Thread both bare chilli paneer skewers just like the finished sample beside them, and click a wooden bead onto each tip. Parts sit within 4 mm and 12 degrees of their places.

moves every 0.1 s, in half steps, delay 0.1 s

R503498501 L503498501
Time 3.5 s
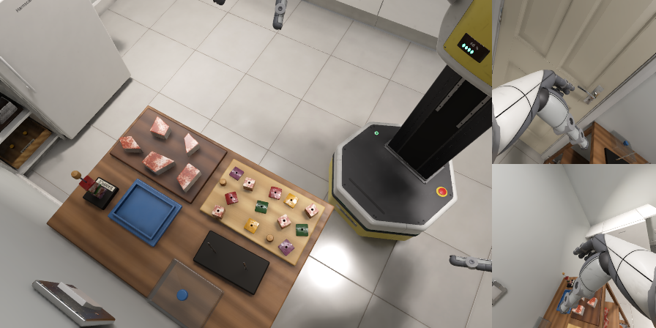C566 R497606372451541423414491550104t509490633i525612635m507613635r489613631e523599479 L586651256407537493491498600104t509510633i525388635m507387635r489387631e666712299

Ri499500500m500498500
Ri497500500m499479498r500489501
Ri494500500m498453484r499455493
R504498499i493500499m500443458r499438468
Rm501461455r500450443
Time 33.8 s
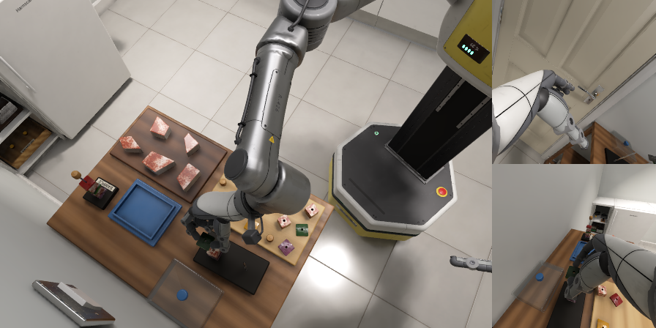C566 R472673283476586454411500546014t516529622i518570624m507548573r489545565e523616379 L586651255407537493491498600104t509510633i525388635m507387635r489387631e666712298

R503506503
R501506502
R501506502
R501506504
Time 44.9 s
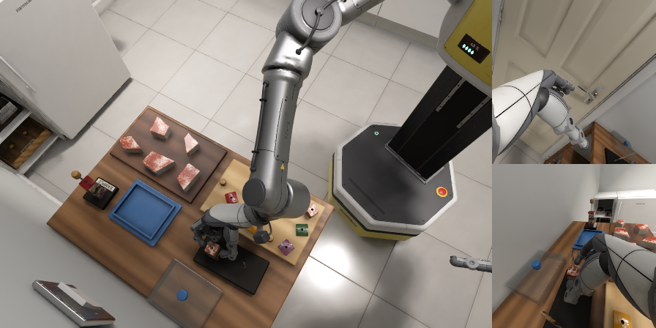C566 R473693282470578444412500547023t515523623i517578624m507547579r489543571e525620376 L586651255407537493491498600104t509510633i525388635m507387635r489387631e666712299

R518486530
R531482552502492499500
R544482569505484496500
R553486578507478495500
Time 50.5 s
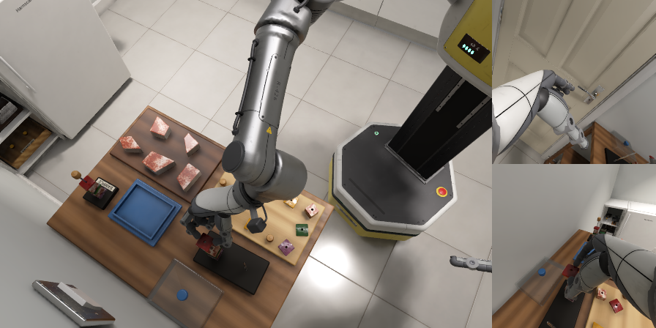C566 R473673284482586452406500534014t516530622i517572624m507547573r489545565e523605382 L586651255407537493491498600104t509510633i525388635m507387635r489387631e666712299

R506504504
R503506503
R501506504
R501508504
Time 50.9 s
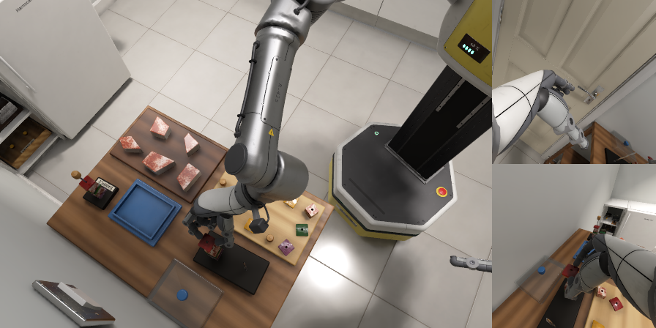C566 R474675284482586452406500534014t516530622i517572624m507547573r489545565e523606382 L586651255407537493491498600104t509510633i525388635m507387635r489387631e666712299

R501510502
R501522502
R501534504
R501538504
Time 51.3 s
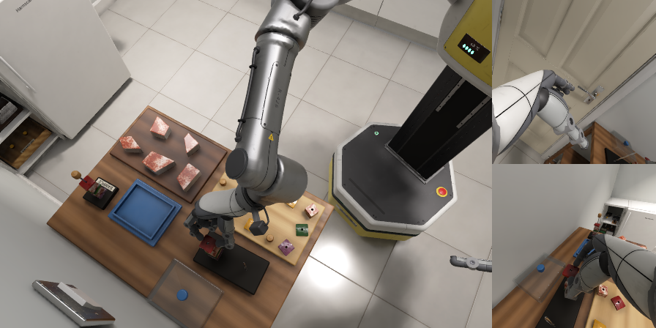C566 R474679284482586452406500534014t516530622i517572624m507547573r489545565e523608381 L586651255407537493491498600104t509510633i525388635m507387635r489387631e666712299

R501534502
R501530504
R501526504t500502499
R501518502t500501500i500499500
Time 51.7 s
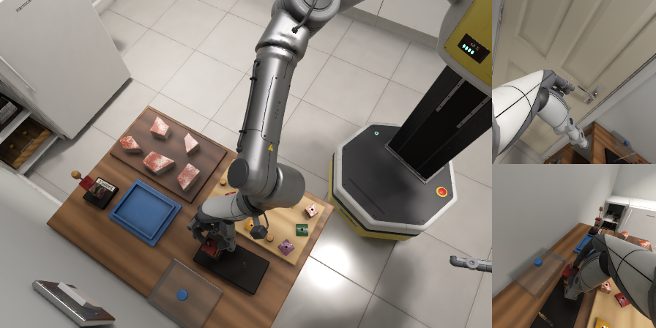C566 R474687284482586452406500534014t516530622i517572624m507547573r489545565e523612380 L586651255407537493491498600104t509510633i525388635m507387635r489387631e666712299

R501512502t500499500i500501500
R501506504
R503502503t500499500i500501500
Rt500499500i500501500
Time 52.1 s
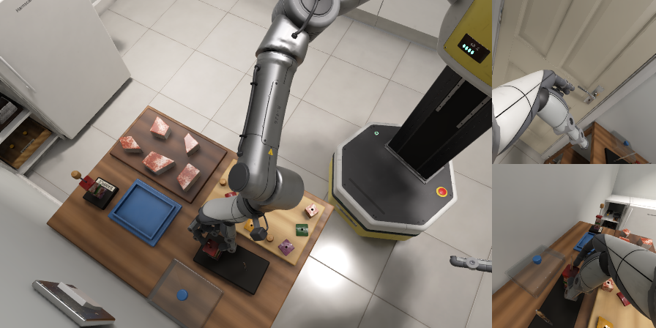C566 R474689284482586452406500534016t516528622i517574624m507547573r489545565e523614379 L586651255407537493491498600104t509510633i525388635m507387635r489387631e666712299

Rt500497500i500503500
Rt499496500i499504500
Rm500500503r500499503
R502496506i500501499m500500505r500499504
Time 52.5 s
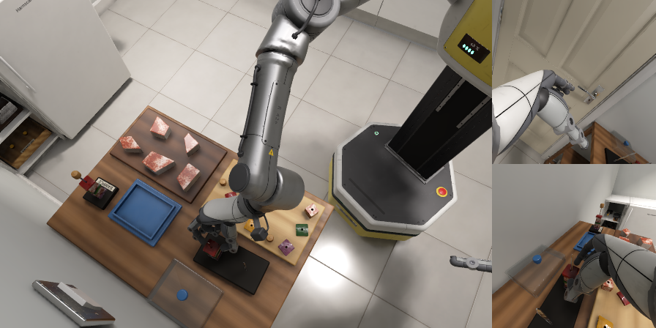C566 R474690284482586452406500534021t515525622i517577624m507547574r489545565e523614379 L586651255407537493491498600104t509510633i525388635m507387635r489387631e666712299

R508492514500504500500m500500505r500499504
R516488524500508500500r500500503
R528490528500514500500m500500502
R540496525500522500500
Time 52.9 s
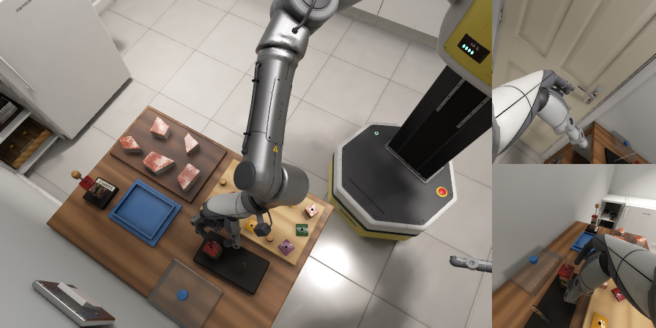C566 R476688287480586452407500538022t515524622i517578623m507547579r489544570e523612380 L586651255407537493491498600104t509510633i525388635m507387635r489387631e666712299

R548506520500530500500
R555512515500534500500
R558514512500536500500
R559514509500536500500
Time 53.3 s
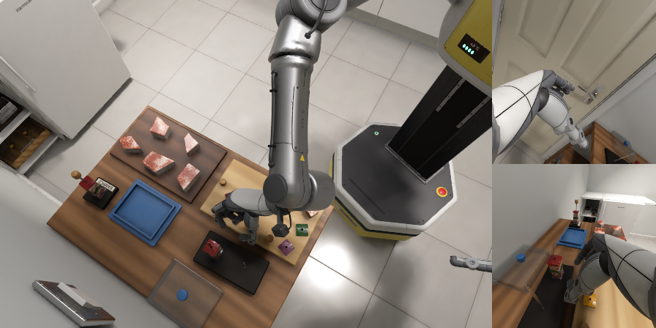C566 R486690291470585457418500558022t515524622i517578623m507547580r489544571e525611377 L586651255407537493491498600104t509510633i525388635m507387635r489387631e666712299

R556514506500532500500
R552514506500528500500
R543514507500520500500
R532512505500512500500
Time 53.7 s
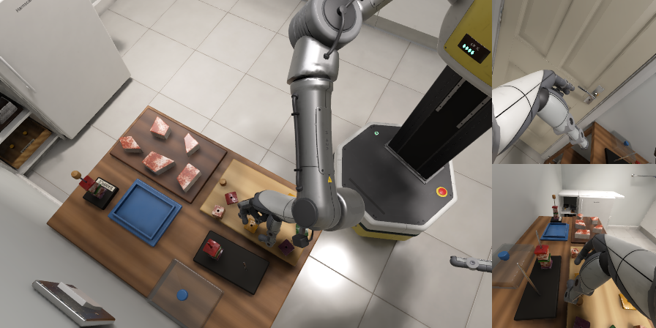C566 R497693293461585465433500575022t515524622i517578623m507547580r489544571e531614369 L586651255407537493491498600104t509510633i525388635m507387635r489387631e666712299

R519506504
R508500503
hold
hold
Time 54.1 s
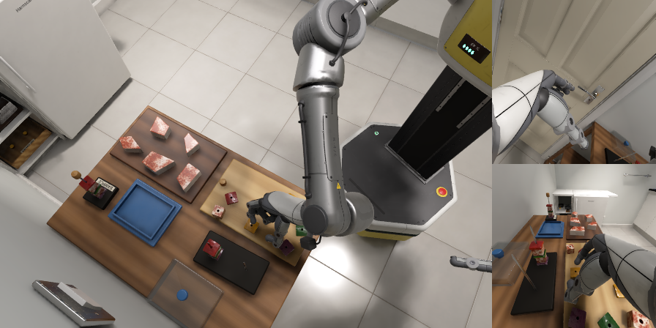C566 R500695293459585466436500577022t515524622i517578623m507547580r489544571e533615367 L586651255407537493491498600104t509510633i525388635m507387635r489387631e666712299

R515504499
R530510495
R547518488
R557524482
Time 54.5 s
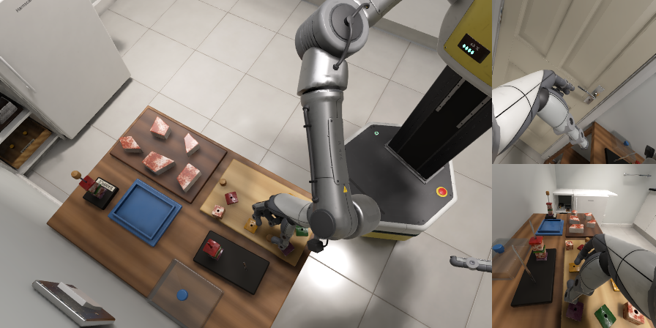C566 R505696292460585466436500577022t515524622i517578623m507547580r489544571e534616365 L586651255407537493491498600104t509510633i525388635m507387635r489387631e666712299

R555528481
R543528484
R527528487
R514524491
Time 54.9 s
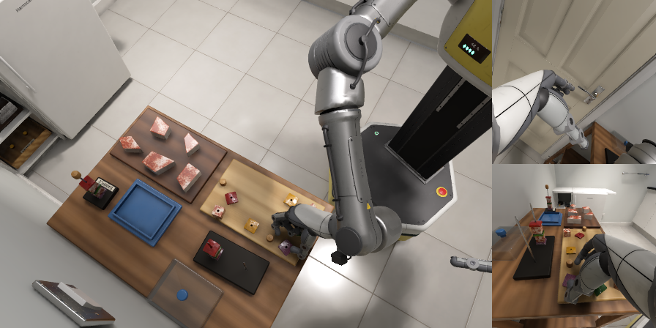C566 R516703288460585466436500577022t515524622i517578623m507547580r489544571e540621359 L586651255407537493491498600104t509510633i525388635m507387635r489387631e666712299

R505518496
R503514501t500502500i500499500
R501508502t501505500i501496500
Rt501505500
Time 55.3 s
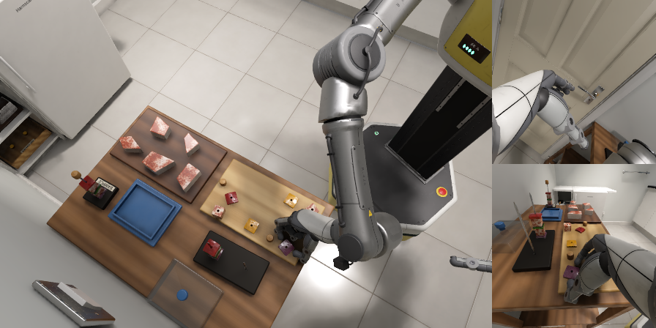C566 R517707286460585466436500577021t515525622i517577623m507547580r489544571e543625357 L586651255407537493491498600104t509510633i525388635m507387635r489387631e666712299

Rt501505500i500496500
Rt501505500i500496500
Rt501505500i500496500
Rt500501500i500498500
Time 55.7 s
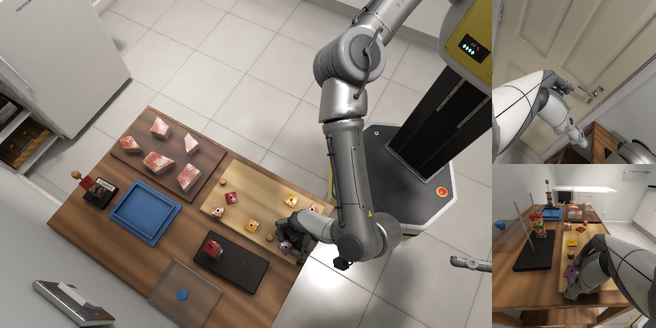C566 R517707286460585466436500577013t516530622i518573624m507547580r489544571e543625357 L586651255407537493491498600104t509510633i525388635m507387635r489387631e666712299

Rt500503499i501497499m500500497r500500497
R499488503t500502499
R499476503t500503499m500500496r500500497
R494458500498498501500i500497499m500500497r500501497
R488444496500494500500m500500497
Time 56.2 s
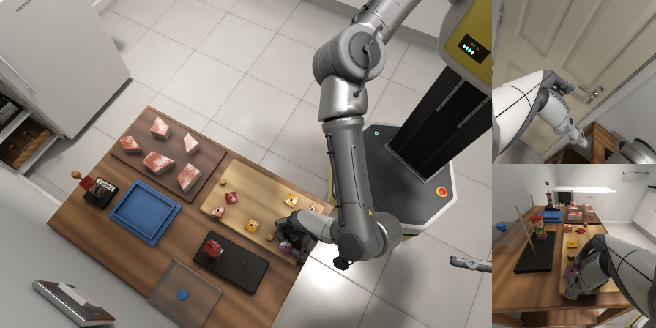C566 R516705286460585466436500577013t516530622i518572624m507547577r489544568e543623358 L586651255407537493491498600104t509510633i525388635m507387635r489387631e666712299

R477430491500486500500
R468422489500478500500
R458418486500474500500
R452418482500470500500
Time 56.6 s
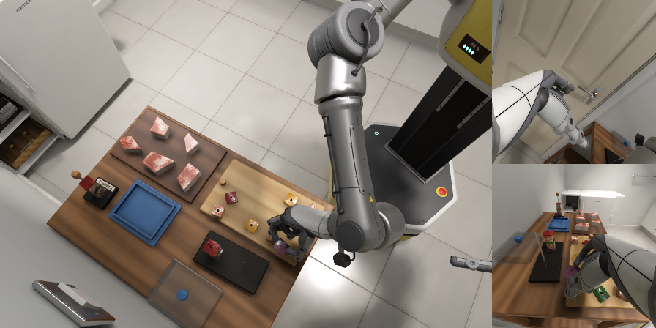C566 R511689283464585461427500568013t516530622i518572624m507547574r489545566e538610363 L586651255407537493491498600104t509510633i525388635m507387635r489387631e666712299

R447426480498470501500
R445436478498474501500
R446454478500480500500
R451474478500486500500
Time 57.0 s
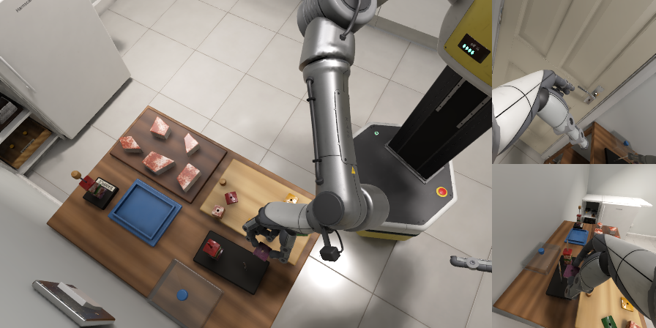C566 R501675278472585455415500553013t516530622i518572624m507547574r489545566e534604368 L586651255407537493491498600104t509510633i525388635m507387635r489387631e666712299

R461492483498492501500
R475502490t500504500i501496499
R489502498m500500499r500500499
Rt500503499
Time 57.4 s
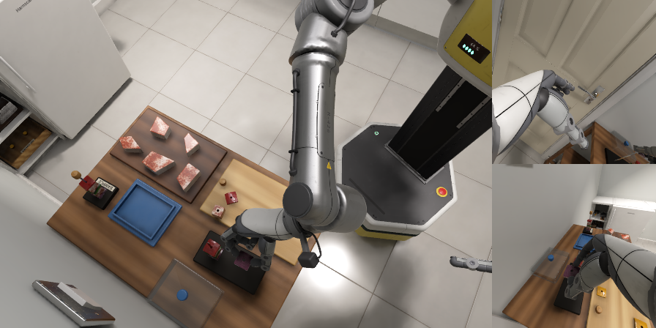C566 R492672274475585454412500547013t516530622i518572624m507547574r489545566e534605368 L586651255407537493491498600104t509510633i525388635m507387635r489387631e666712299

Rt500503499i500497499
Rt500503499
R501500504t500503499m500500501
R501504504
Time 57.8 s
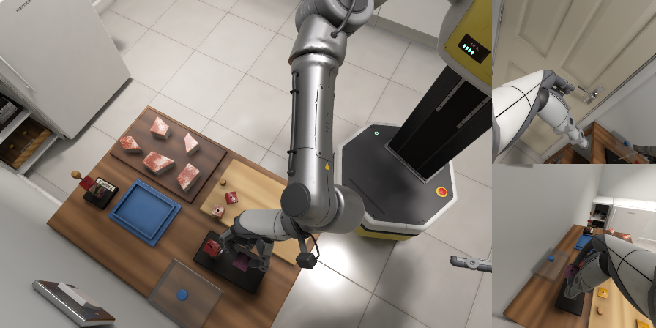C566 R492672274475585453412500547013t516530622i518572624m507547573r489545565e534605368 L586651255407537493491498600104t509510633i525388635m507387635r489387631e666712299

R503506503
R503504503
R503504503
R503506503
